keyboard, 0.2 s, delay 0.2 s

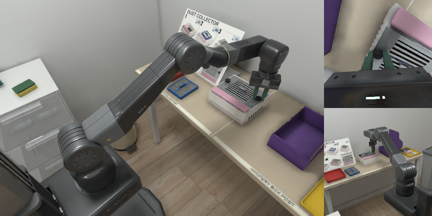R 379 671 686, 0 100 0, -94 0 33, 24. Camera 765, -5 72 70, 100 7 0

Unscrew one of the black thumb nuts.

> q25 x14
